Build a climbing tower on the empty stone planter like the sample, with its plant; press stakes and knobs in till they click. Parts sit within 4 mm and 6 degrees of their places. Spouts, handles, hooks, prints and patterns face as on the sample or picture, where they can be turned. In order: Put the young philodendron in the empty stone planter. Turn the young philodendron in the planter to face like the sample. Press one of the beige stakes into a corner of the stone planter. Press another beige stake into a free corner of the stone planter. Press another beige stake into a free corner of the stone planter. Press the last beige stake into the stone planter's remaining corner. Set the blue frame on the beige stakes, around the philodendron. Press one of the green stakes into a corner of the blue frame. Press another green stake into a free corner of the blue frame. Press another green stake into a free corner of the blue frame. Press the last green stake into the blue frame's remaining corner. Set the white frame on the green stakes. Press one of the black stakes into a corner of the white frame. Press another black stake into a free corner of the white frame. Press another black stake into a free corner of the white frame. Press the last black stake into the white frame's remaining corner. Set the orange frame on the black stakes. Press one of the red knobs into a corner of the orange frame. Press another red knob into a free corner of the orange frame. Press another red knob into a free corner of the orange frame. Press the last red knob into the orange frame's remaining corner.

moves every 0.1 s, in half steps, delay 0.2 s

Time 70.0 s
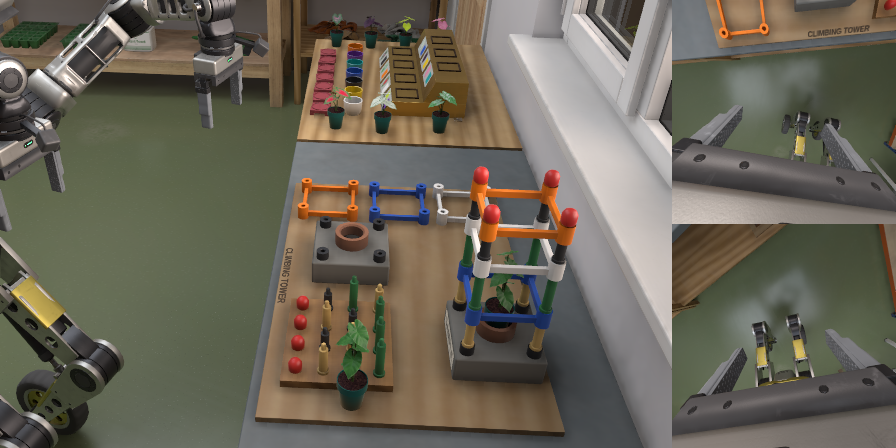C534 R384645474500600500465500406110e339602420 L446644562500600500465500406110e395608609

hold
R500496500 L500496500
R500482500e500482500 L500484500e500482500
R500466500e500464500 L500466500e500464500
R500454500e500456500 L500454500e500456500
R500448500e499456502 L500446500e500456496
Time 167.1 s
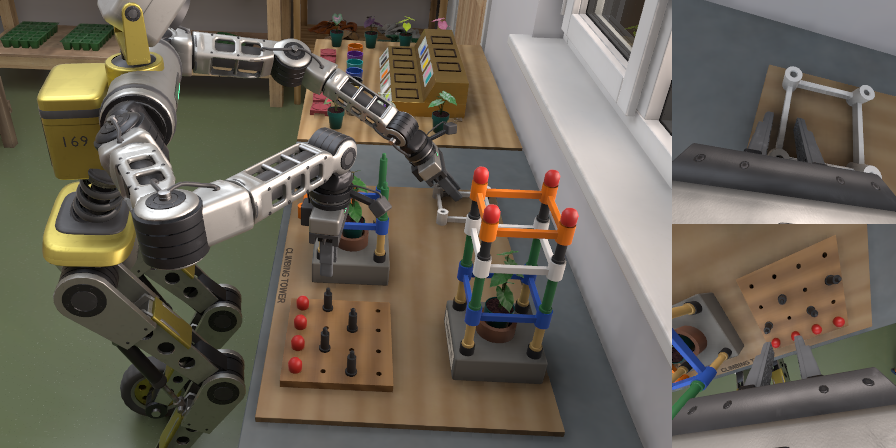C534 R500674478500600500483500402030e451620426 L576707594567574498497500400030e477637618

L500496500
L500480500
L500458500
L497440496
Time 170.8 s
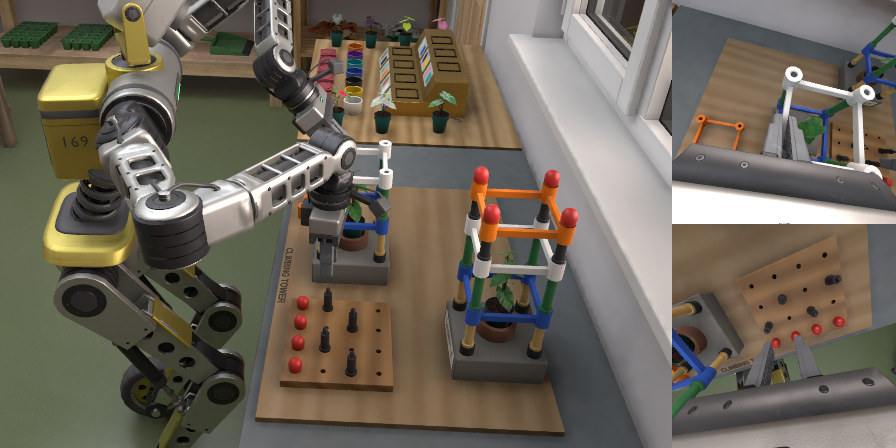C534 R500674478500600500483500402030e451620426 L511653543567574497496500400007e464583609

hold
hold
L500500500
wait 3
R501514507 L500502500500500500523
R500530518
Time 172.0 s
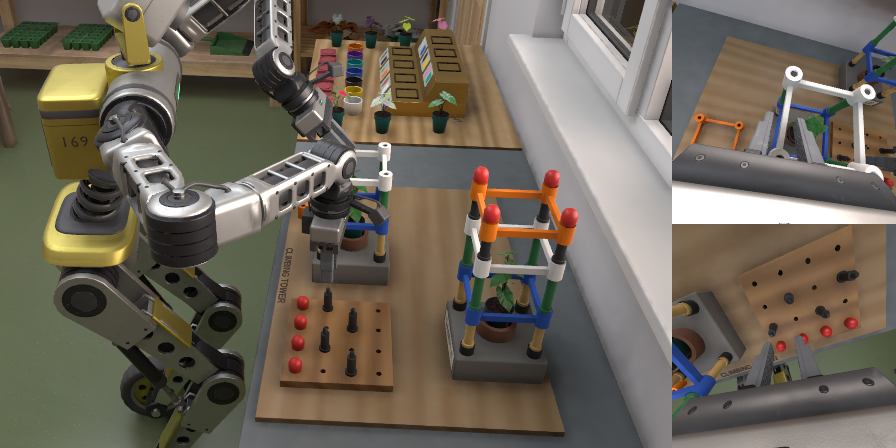C534 R500682483500600500483500402030e454620427 L510654543567574497496500400030e464583609

R500568518 L493462523
R500554509e517510511 L490468542
R499542502e512502508 L485496564
R500530500e505504503 L481524578
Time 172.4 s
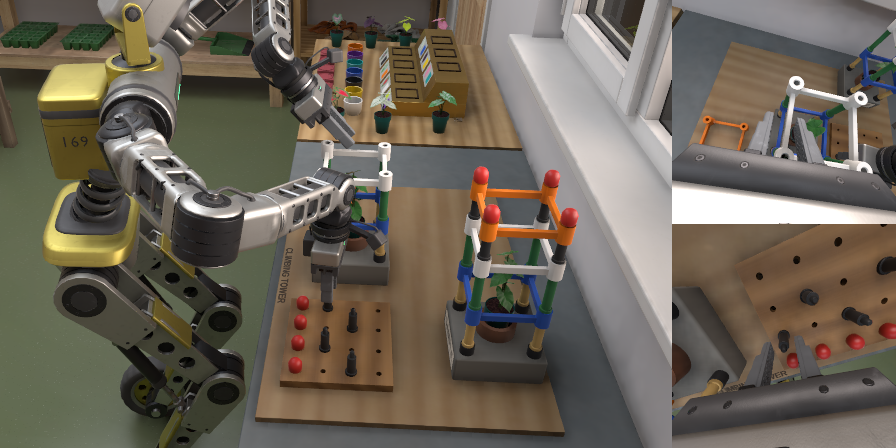C534 R501698488500600500483500402030e461623431 L510647546567574497496500400030e462581613

R500514500 L481544582
R500504500 L480554579
L481558578
L482560576
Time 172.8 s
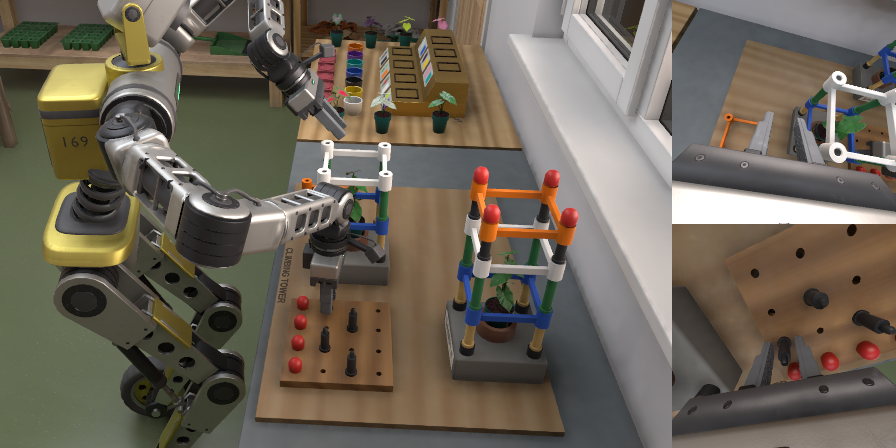C534 R500703488500600500483500402030e462624432 L506653563567574497496500400030e458581627

L483562574e487532556
L481562573
L483558570
L484552563e481564564
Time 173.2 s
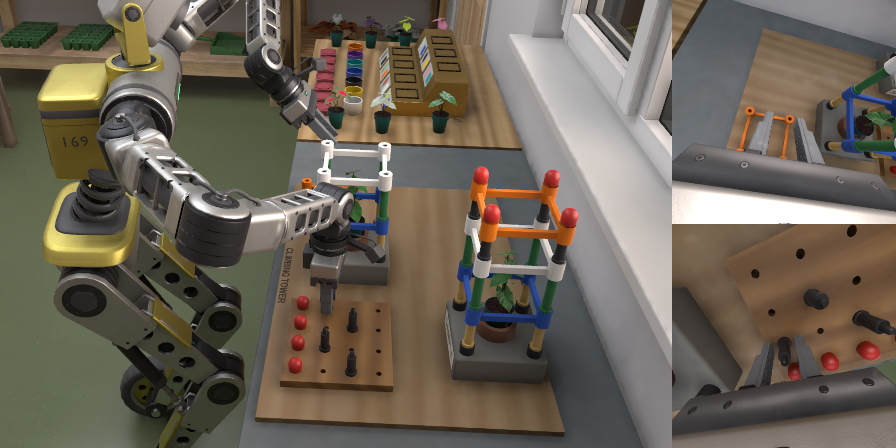C534 R501703488500600500483500402030e462624432 L502666580567574497496500400030e456588641

L489540548e481568560
L492528534e483556543
L496512516e490530524
hold
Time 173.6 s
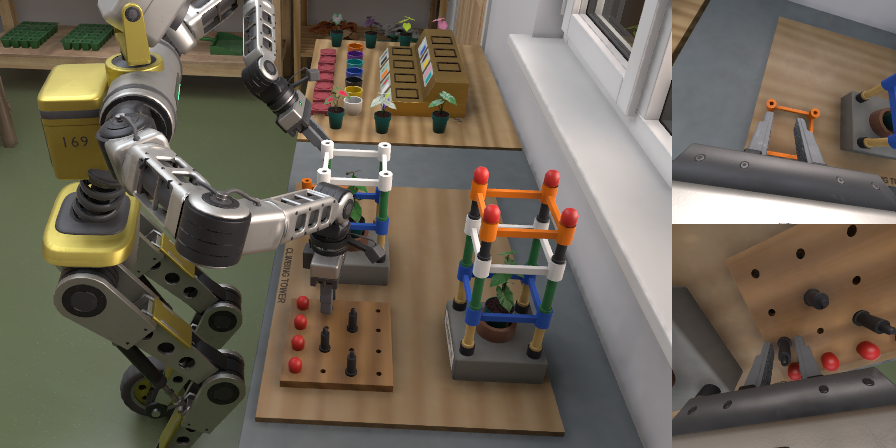C534 R501703488500600500483500402030e462624432 L499676592567574497496500400030e451600655

L500500500
hold
R500500500500500500470
hold
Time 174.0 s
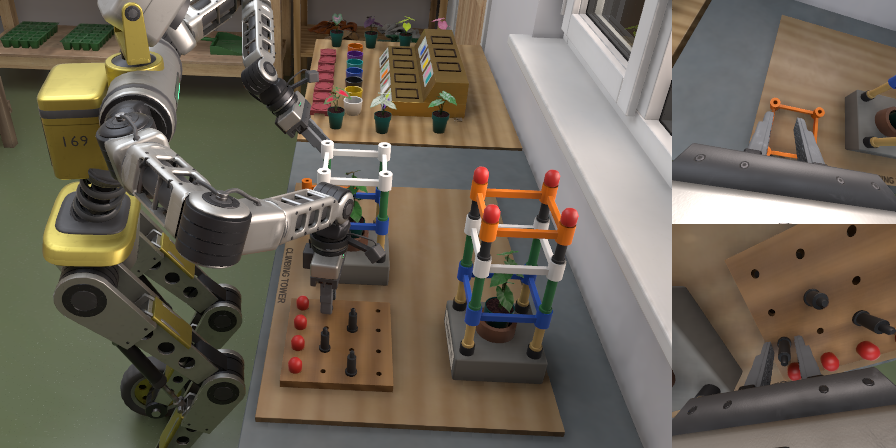C534 R501703488500600500483500402030e462624432 L498677593567574497496500400030e450604658

hold
hold
R500496500
R500480500
R500464500
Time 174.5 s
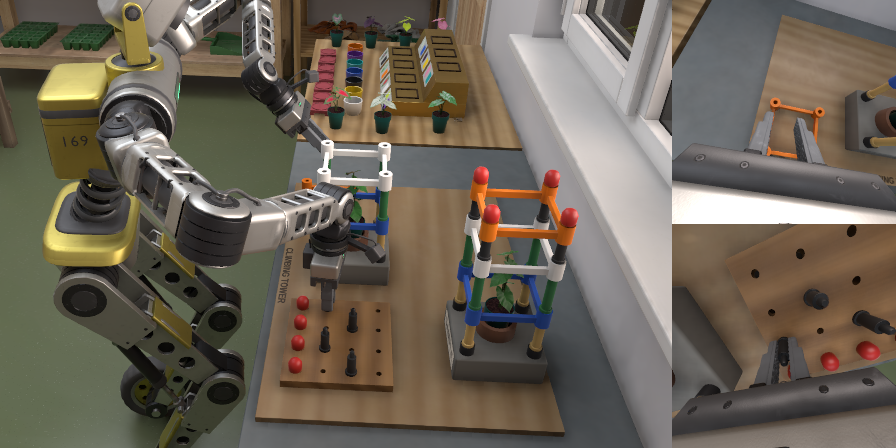C534 R501703488500600500483500402014e462624432 L498677593567574497496500400030e450604658

R500450500
R501440503
R502426505
R504414506
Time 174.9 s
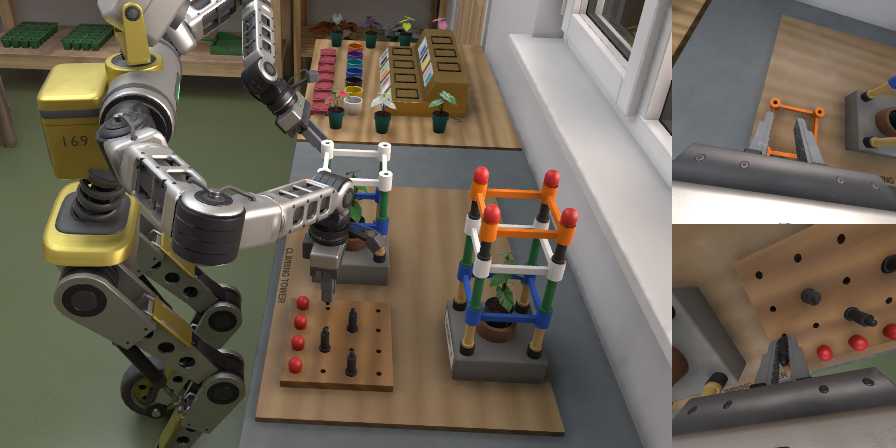C534 R501696488500600500483500402014e461622431 L498677593567574497496500400030e450604658

R506406510
R510400516e508464511
R512398524e517456520
R515402532e524454528
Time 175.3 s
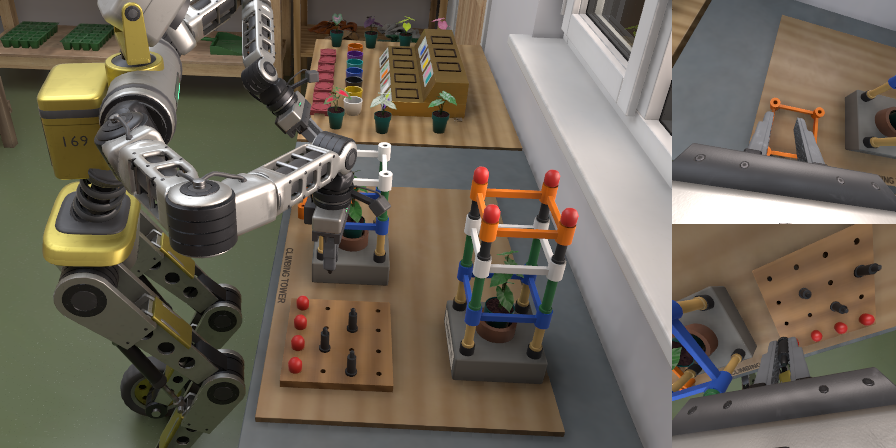C534 R501678490500600500483500402014e460618431 L498677593567574497496500400030e450604658

R519408541
R526414551
R532428565
R535442576
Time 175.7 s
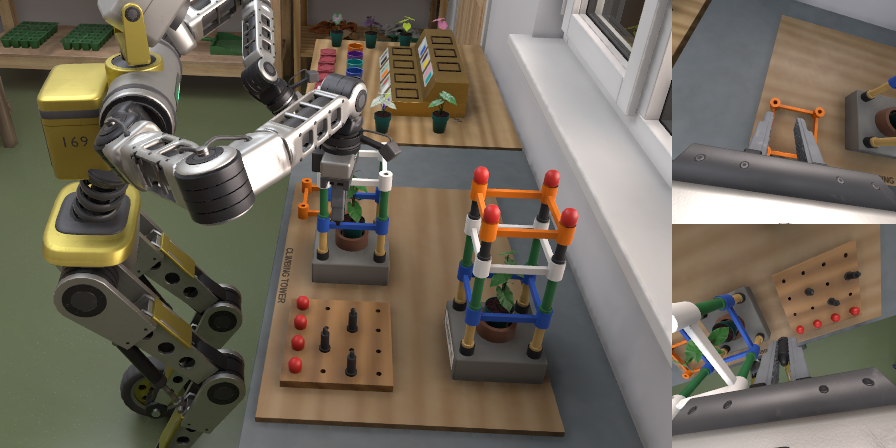C534 R505656496500600500483500401014e465608437 L498677593567574497496500400030e450604658

R540460585
R543476591e548468587
R544486594e543474591
R544490594e540484594
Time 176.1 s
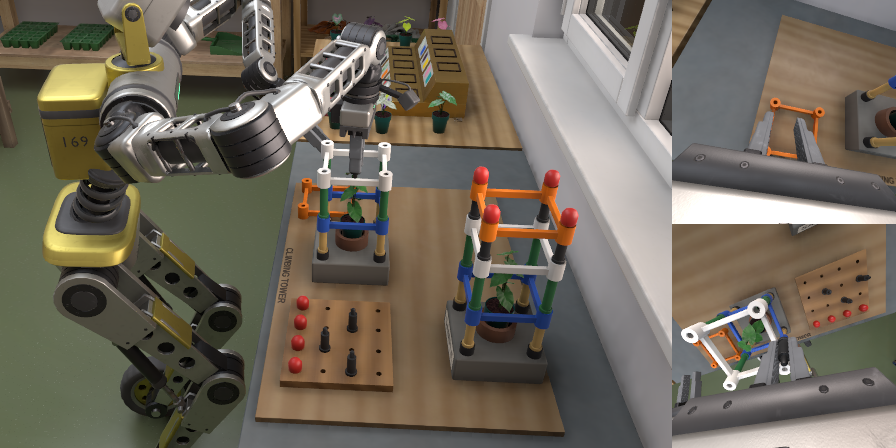C534 R512643512500600500483500402014e475599452 L498677593567574497496500400030e450604658

R542494589e534494591
R538498580e525498582
R529504557
R518508536
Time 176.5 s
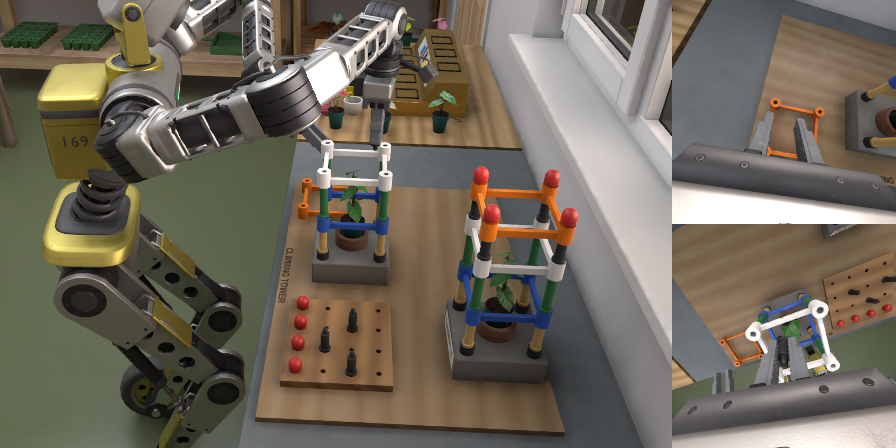C534 R522640533499600500483499402014e484595473 L498677593567574497496500400030e450604658

R510508516
hold
hold
hold
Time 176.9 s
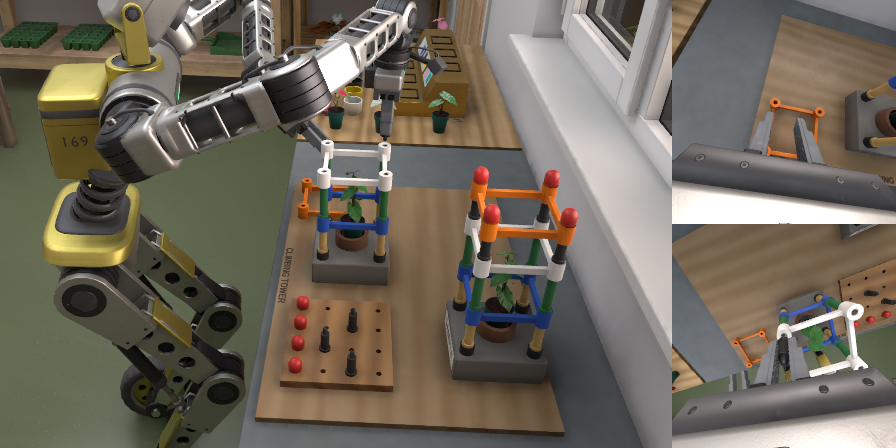C534 R526641542500600500483500402014e487596482 L498677593567574497496500400030e450604658

R499508497
R499516497
R501518498
R501518498
R500520500
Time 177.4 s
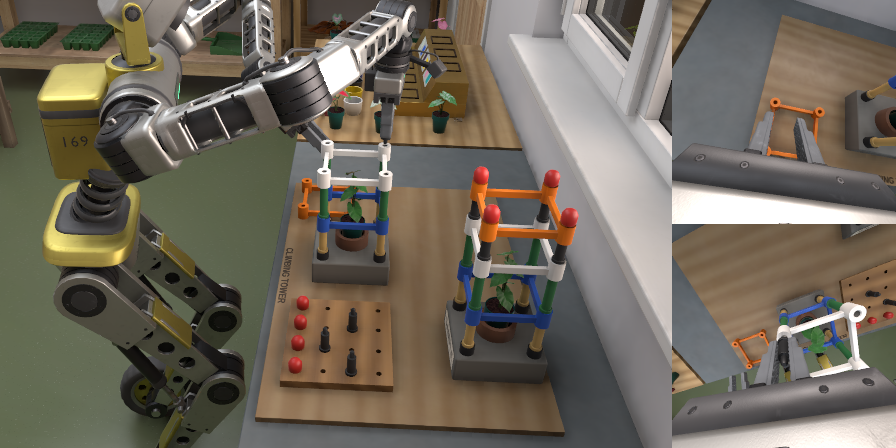C534 R526643542500600500483500402014e487597482 L498677593567574497496500400030e450604658

R500524500
R500526500
R500534500
R500536500
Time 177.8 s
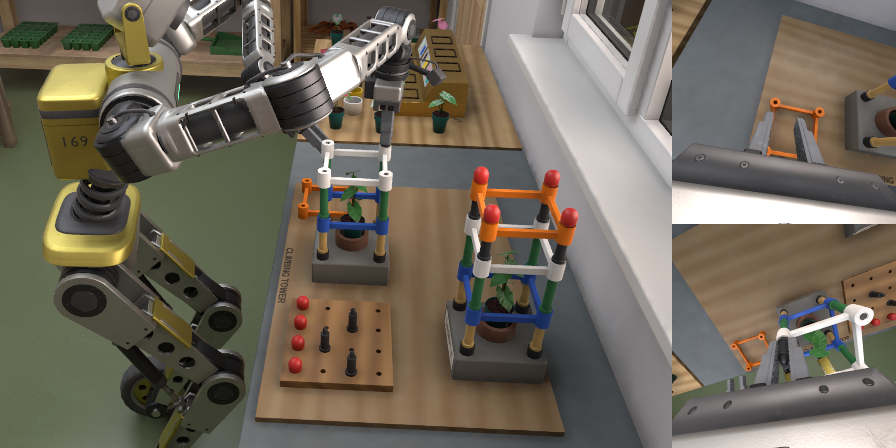C534 R526646542500600500483500402014e488598481 L498677593567574497496500400030e450604658

hold
hold
R501518498499500502500
R499506497
R500502500500500500500
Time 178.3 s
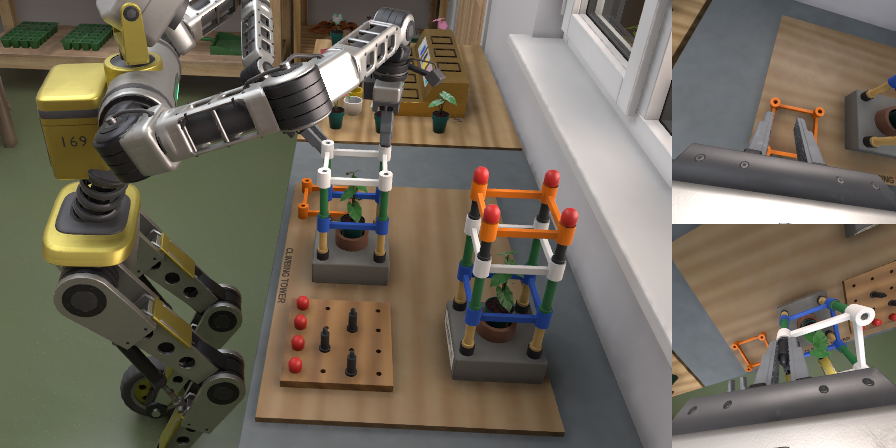C534 R526646542501600500482501402014e488598481 L498677593567574497496500400030e450604658

R500500500501500498516
hold
hold
R500498500
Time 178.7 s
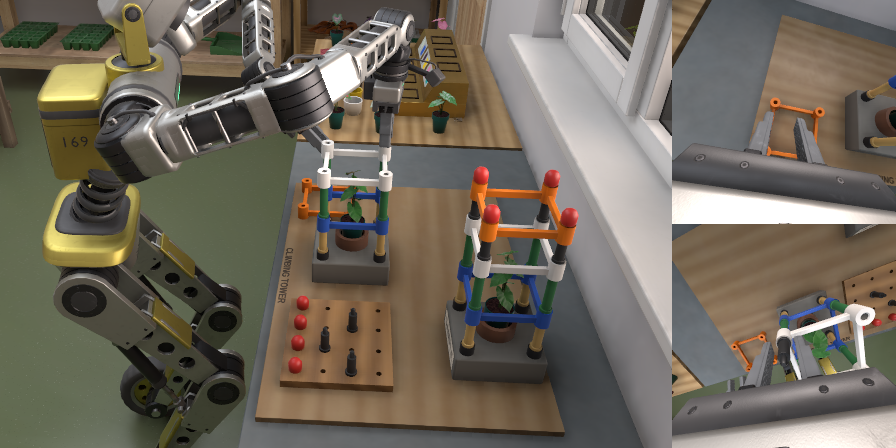C534 R526647542501600500482501402030e488598481 L498677593567574497496500400030e450604658

R500496500
R498480499
R497460496
R492440485
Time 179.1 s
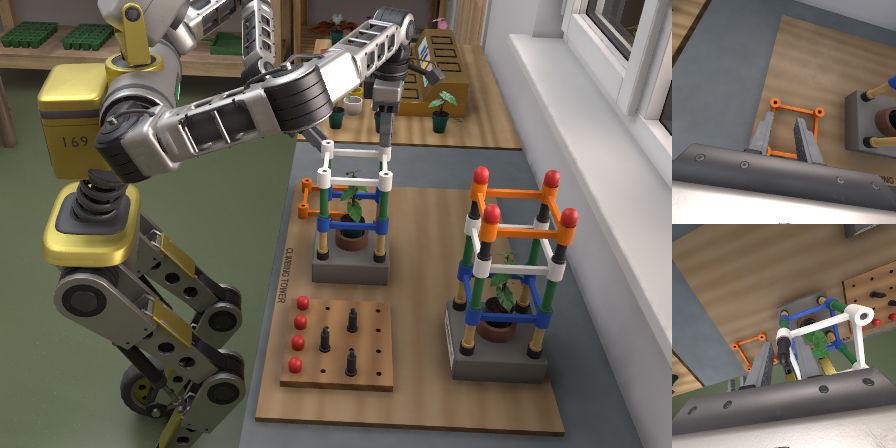C534 R526646542501600501482501402030e488598480 L498677593567574497496500400030e450604658

R485432472e480468483
R475454452e477476457
R465488433499500502500e477494430
R464520421e475512416
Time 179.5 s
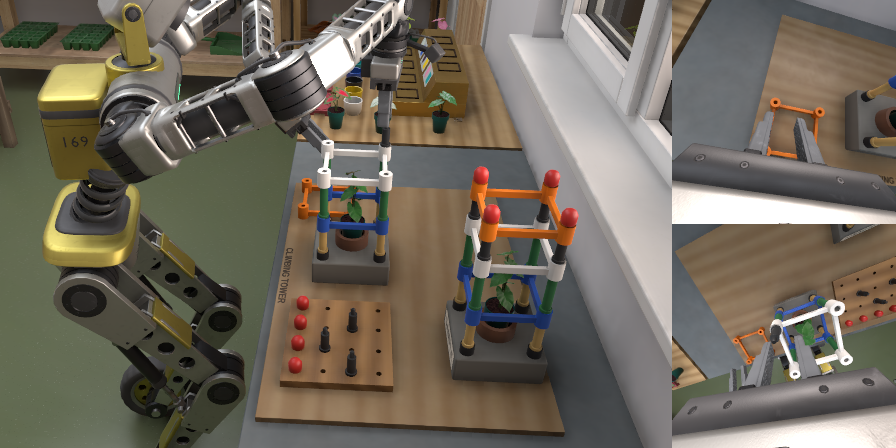C534 R524633537502600501482501402030e485593479 L498677593567574497496500400030e450604658

R466542418e473524412
R469554419e471532416
R473558421e468536421
R478558419e466540426
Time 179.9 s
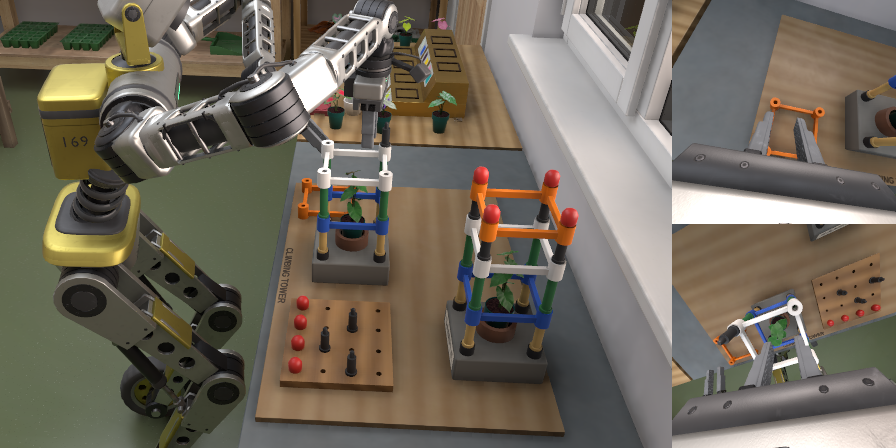C534 R516638520501600501482501402030e479595462 L498677593567574497496500400030e450604658

R483558418e461540431
R489560416499500502500
R492560418
R495564421
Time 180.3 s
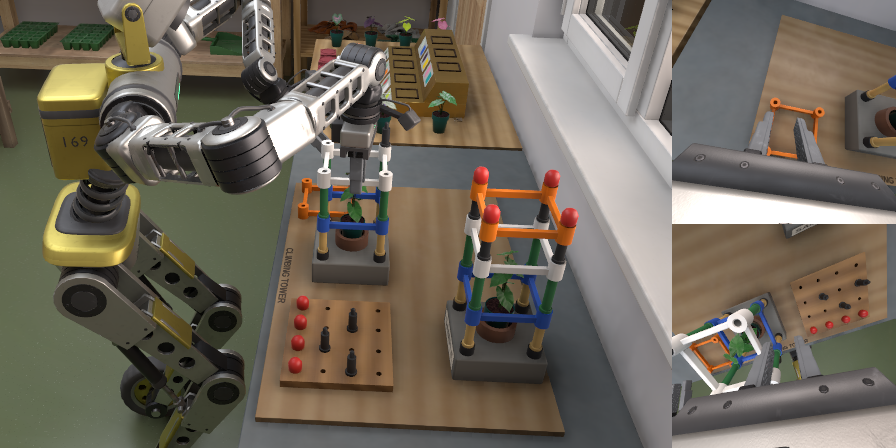C534 R512651502501600501482501402030e471603445 L498677593567574497496500400030e450604658

R499570428
R501578436
R501584445
R502590456
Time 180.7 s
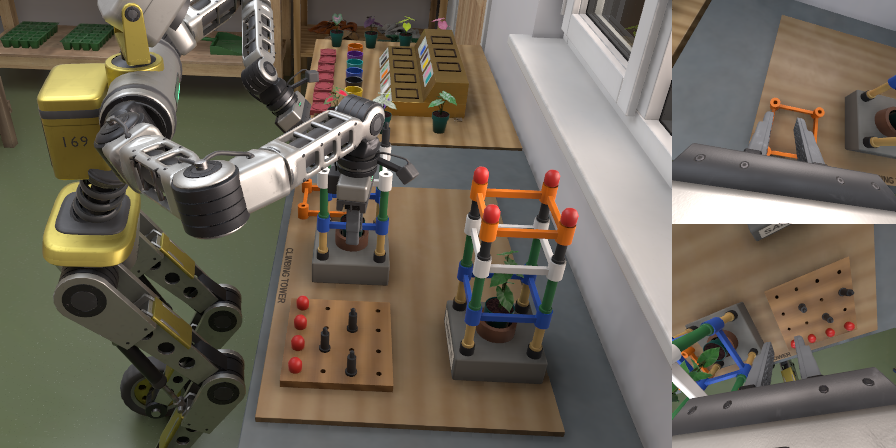C534 R511666486500600501482501402030e462613434 L498677593567574497496500400030e450604658

R502594465e486522488
R502594474
R502588483500500500500
R500572491
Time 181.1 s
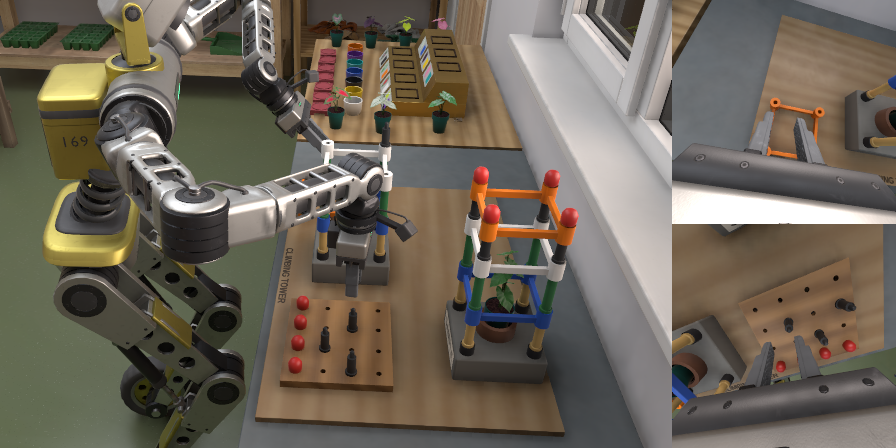C534 R511686476500600500482500402030e457620429 L498677593567574497496500400030e450604658

R500552496
R500536500
R500526500
R500514500
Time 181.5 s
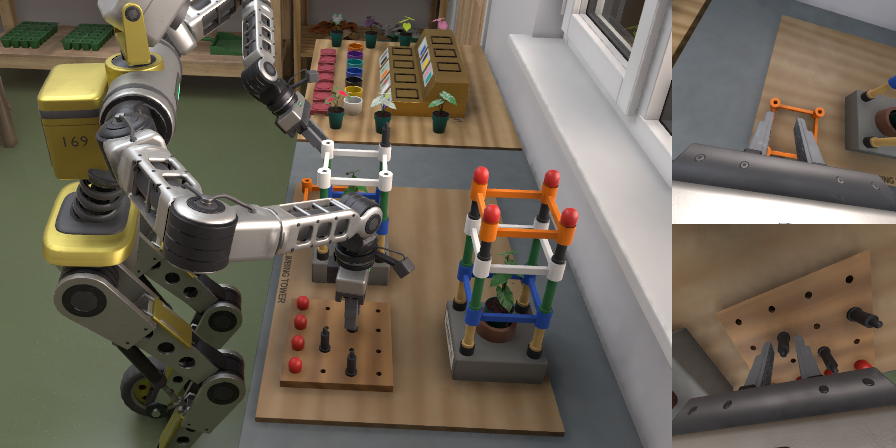C534 R511701475500600500483500402030e458624430 L498677593567574497496500400030e450604658

hold
hold
R500500500500500500470
hold
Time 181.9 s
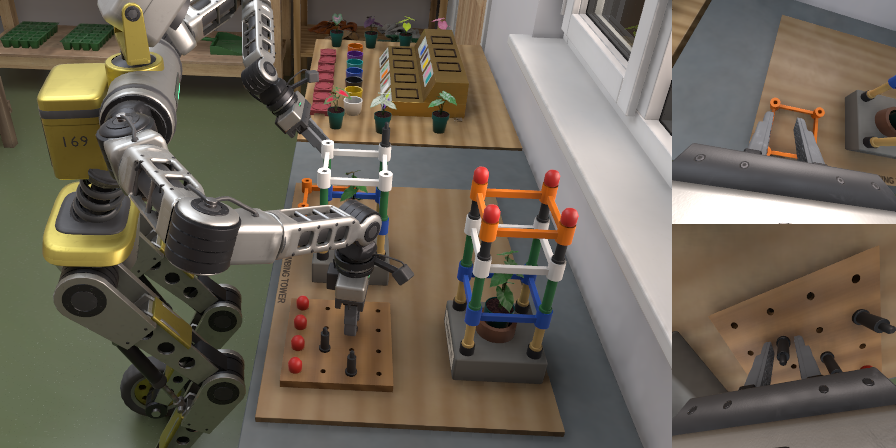C534 R511703475500600500482500402030e459625430 L498677593567574497496500400030e450604658

hold
hold
R500496500
R500480500
R501460503
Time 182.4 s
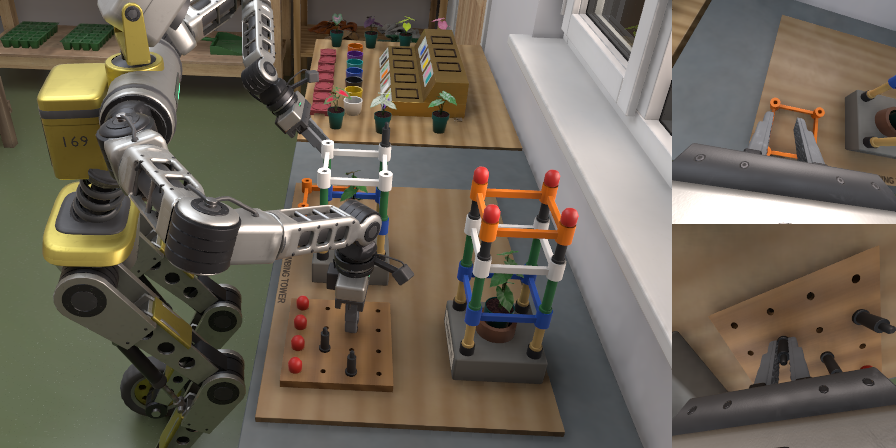C534 R511703475500600500482500402014e459625430 L498677593567574497496500400030e450604658

R501444503
R500432504
R496416512e496476500
R496402521e499472502
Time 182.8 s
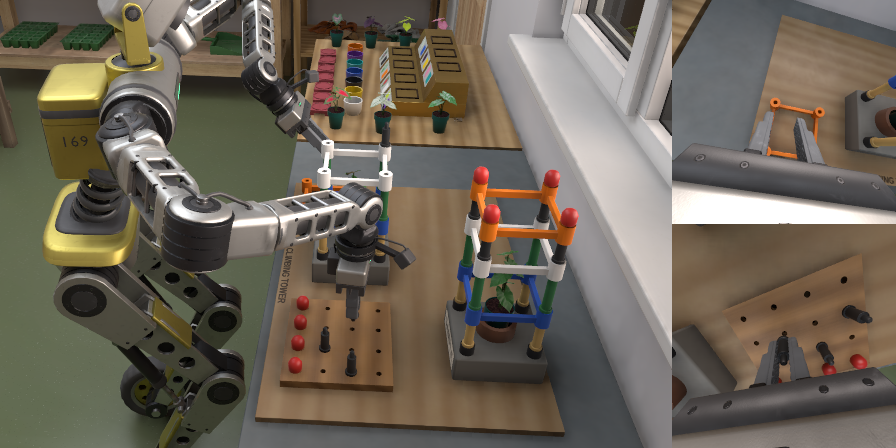C534 R511694475500600500482500402014e458623429 L498677593567574497496500400030e450604658

R494398533e509468509
R492402543
R489406553
R489412562
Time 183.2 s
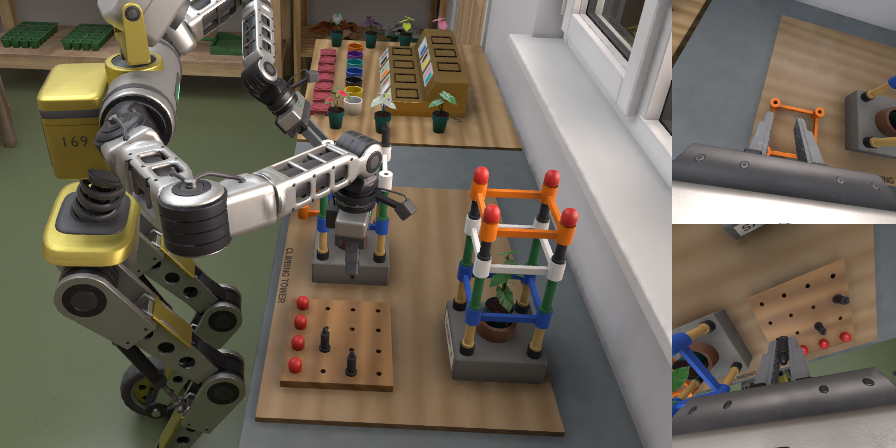C534 R510673481500600500482500402014e458618430 L498677593567574497496500400030e450604658

R488422572
R485430582e537450546
R483438588e538448553
R482444592e539452560
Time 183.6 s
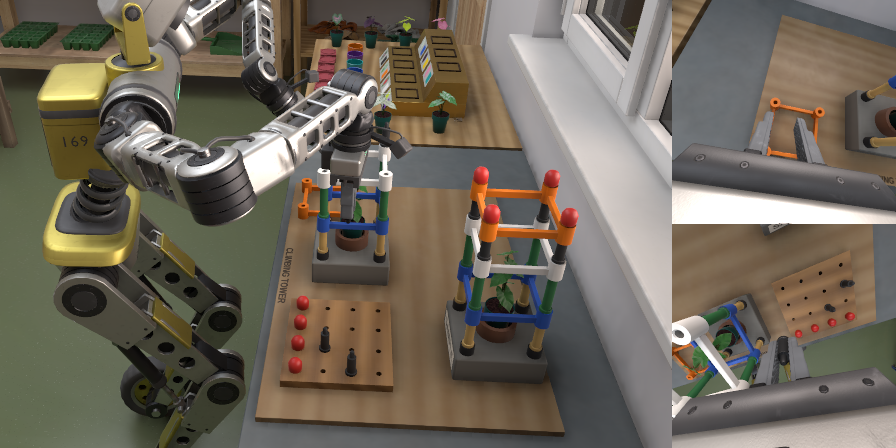C534 R507654495500600500482500402014e464610436 L498677593567574497496500400030e450604658

R482452597e538454566
R483458599e535456572
R482462603e533460577
R480470602e530464582
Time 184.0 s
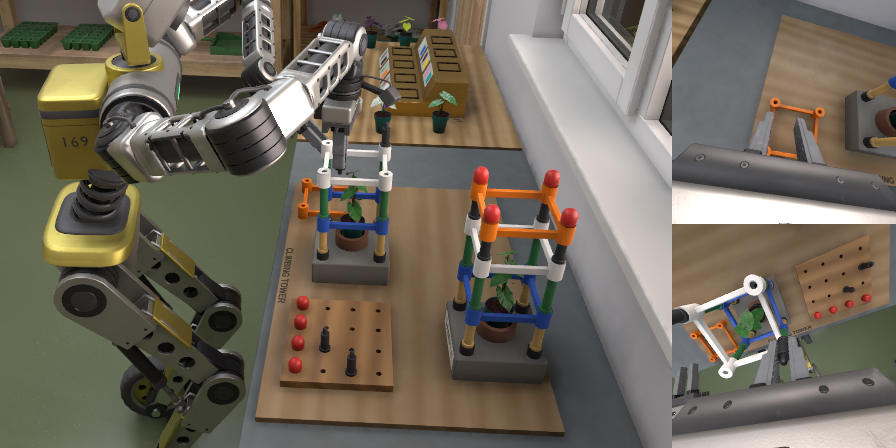C534 R504642516500600500482500402014e473599449 L498677593567574497496500400030e450604658

R482486598e526472581
R485502587e522482572
R489518557
R494528529
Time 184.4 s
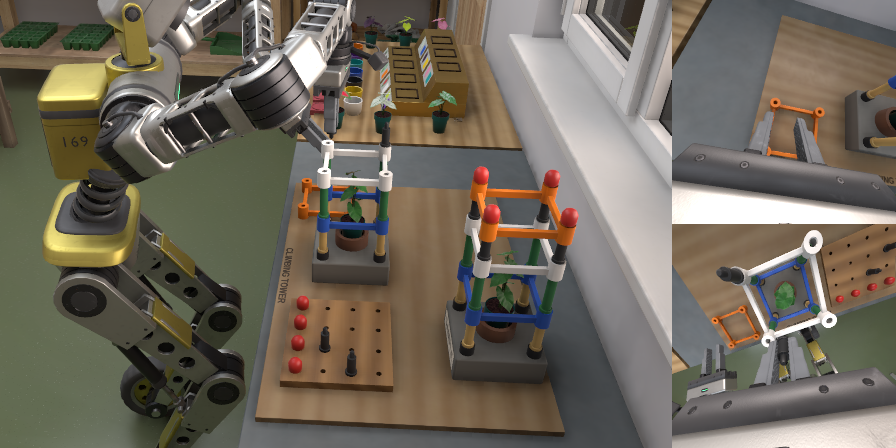C534 R500637537500600500482500402014e479590467 L498677593567574497496500400030e450604658

R498520508
hold
R500500500
hold
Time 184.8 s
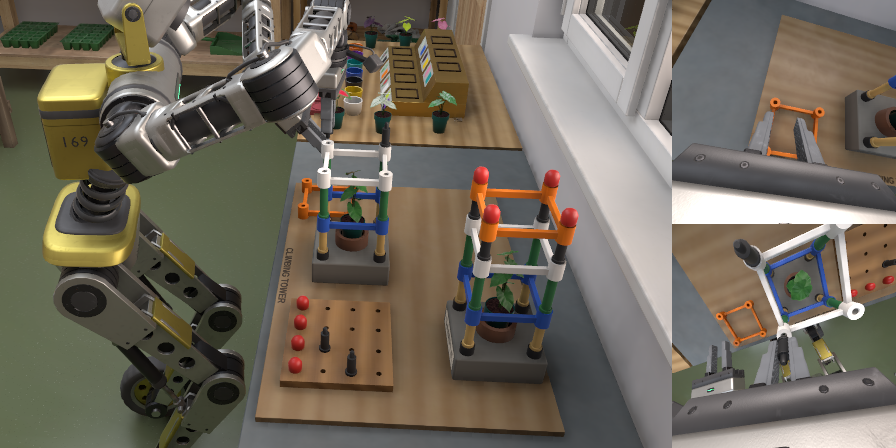C534 R499641543500600500482500402014e482591473 L498677593567574497496500400030e450604658

R500502500
R501510498
R502516496
R501518498
R500520500
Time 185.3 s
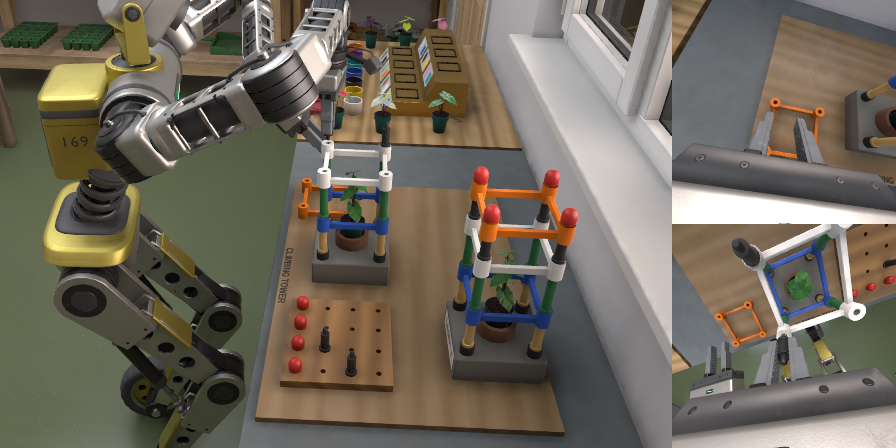C534 R499643543500600500482500402014e482591473 L498677593567574497496500400030e450604658

R500522500
R500524500
R500528500
R501536498
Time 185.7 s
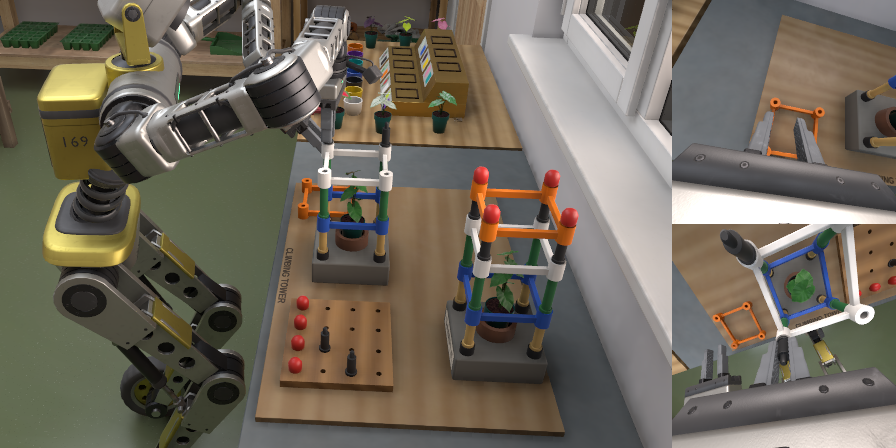C534 R499646543500600501482501402014e483593473 L498677593567574497496500400030e450604658

R501536498
R501536498
hold
hold
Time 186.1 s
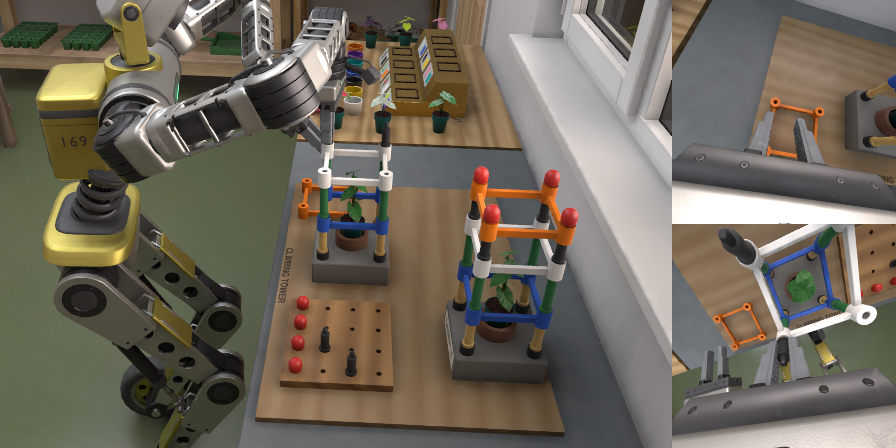C534 R499647543501600501482501402015e483593472 L498677593567574497496500400030e450604658

R501518498499500502500
R500506500500500500500
R502504501
R502502501500498500516
hold
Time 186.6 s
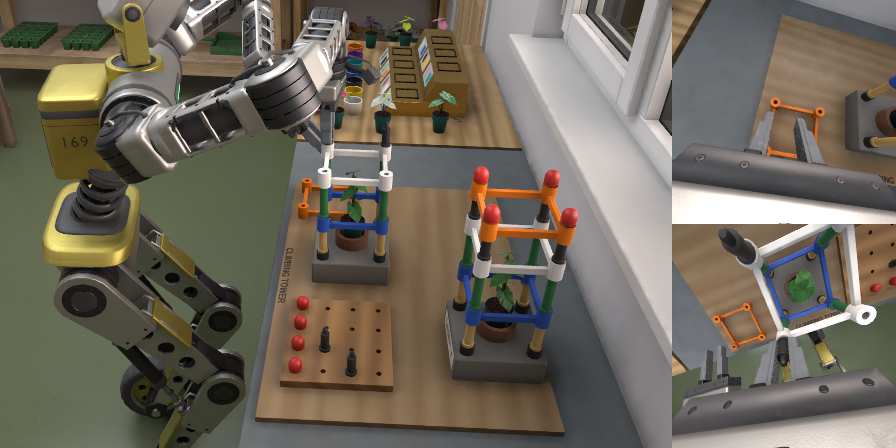C534 R499647543501600500482501402014e483593472 L498678593567574497496500400030e450605658

R500502500501500498500
hold
R500494500
R502478501
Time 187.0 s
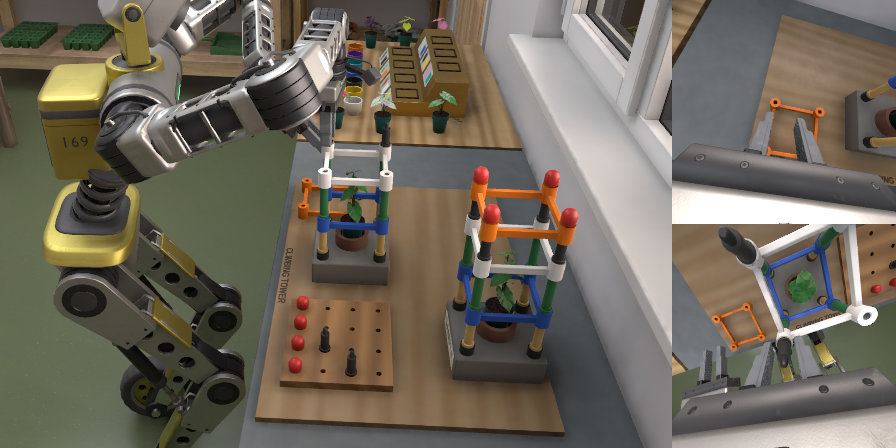C534 R499647543502600500483501401030e483593472 L498677593567574497496500400030e450604658

R501458498e489478504
R500440491
R499436479
R501458449
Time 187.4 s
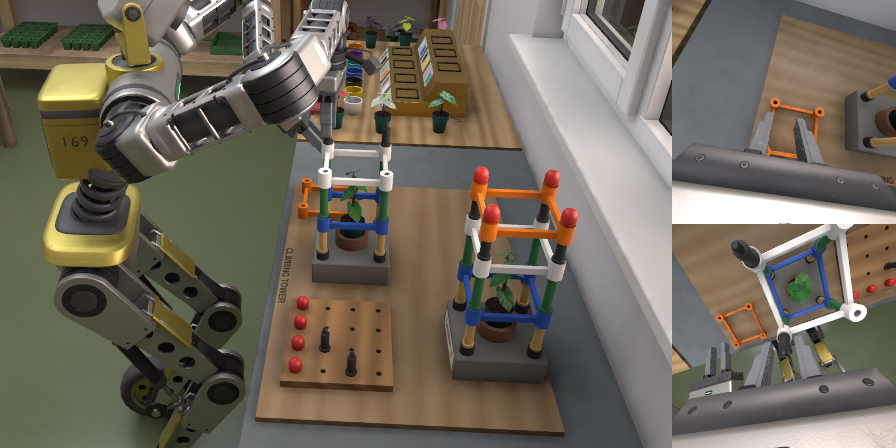C534 R499641543502600500483501401030e482591472 L498677593567574497496500400030e450604658

R502488420499500502500
R501514404e472524418
R501532400e466532416
R501542402e464542417
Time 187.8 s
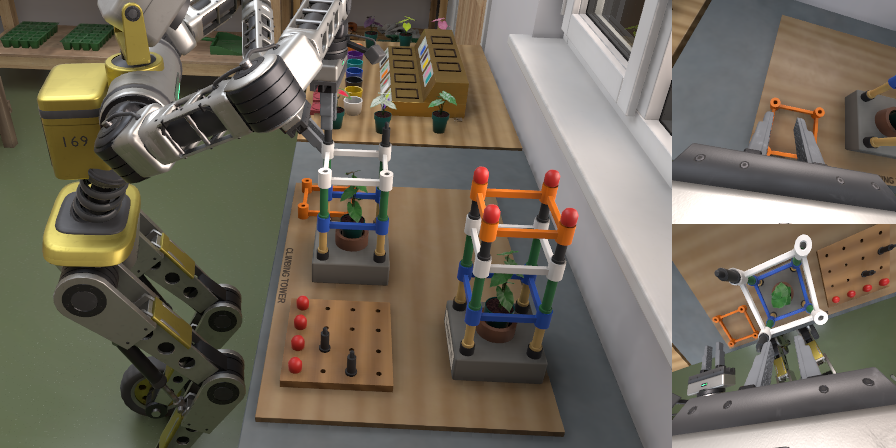C534 R499634530501600501483501401030e478590464 L498677593567574497496500400030e450604658

R501548404e463548423
R503552405e458550427
R502552407e453550434
R501556409e451552442
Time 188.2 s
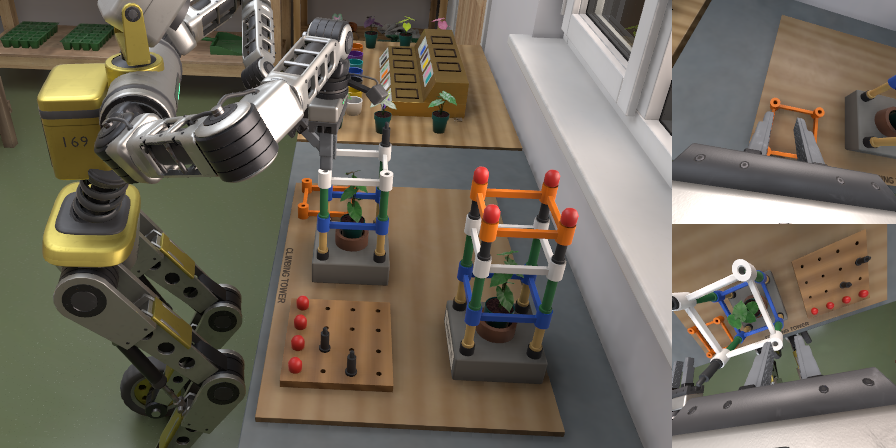C534 R499643509501600501483501401030e470599446 L498677593567574497496500400030e450604658

R501558409e447552446
R502560411
R500564415499500502500
R501570418
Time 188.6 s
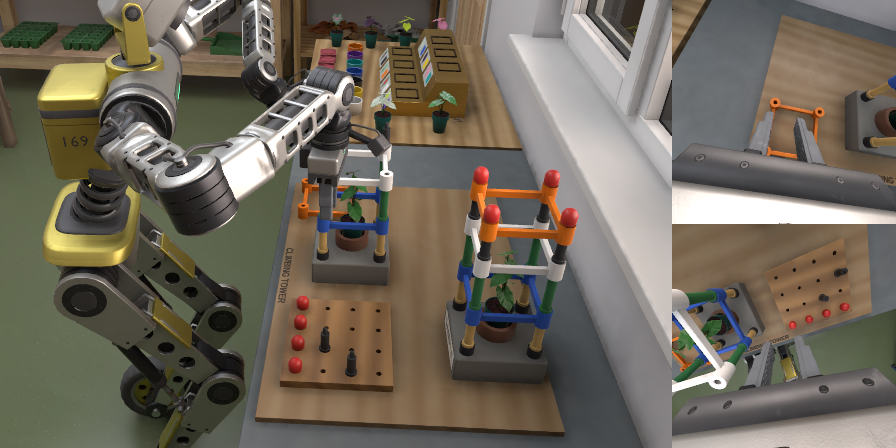C534 R500656488501600501483501401030e458611432 L498677593567574497496500400030e450604658

R503574423
R501580431498500499500
R501586440
R502594456
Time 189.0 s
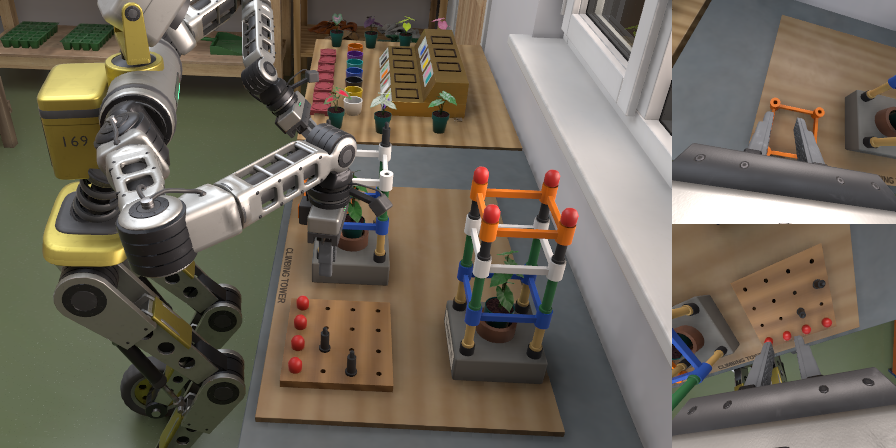C534 R500672471500600500483500401030e447621424 L498677593567574497496500400030e450604658

R501598471
R501586485
R500570496
R500554500
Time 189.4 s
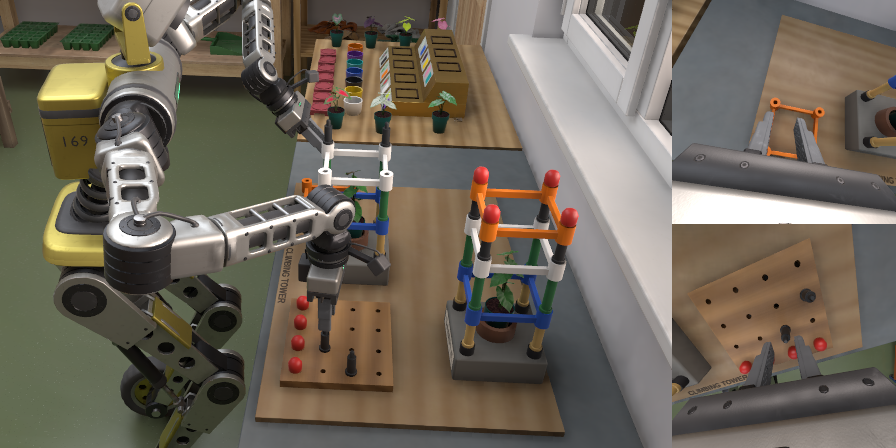C534 R500692462500600500483500401030e441626422 L498677593567574497496500400030e450604658

R500538500
R500520500
hold
hold
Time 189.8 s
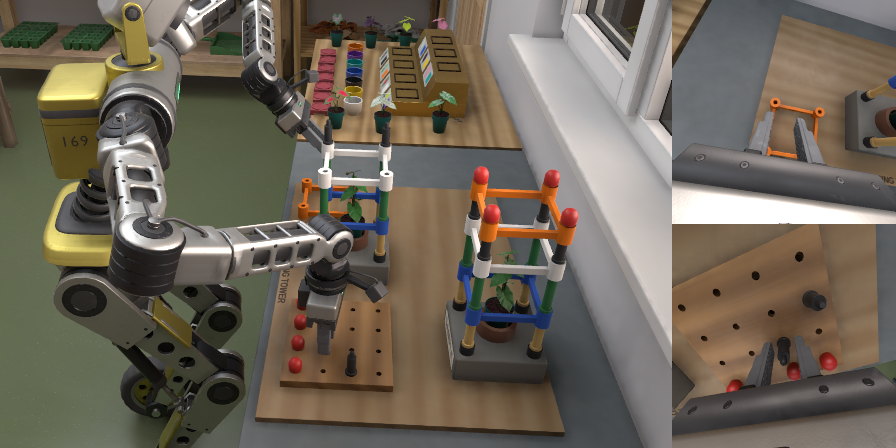C534 R500703462500600500483500401030e443627423 L498677593567574497496500400030e450604658

hold
R500498500500500500470
hold
hold
hold
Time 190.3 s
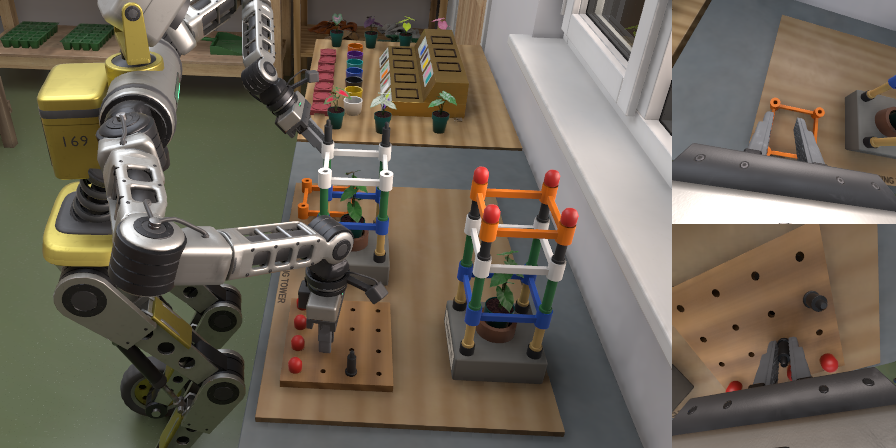C534 R500703462500600500483500401014e443628423 L498677593567574497496500400030e450604658

R501490503
R501470503
R506448514
R515430532
R525420548e541472516 Le499500502
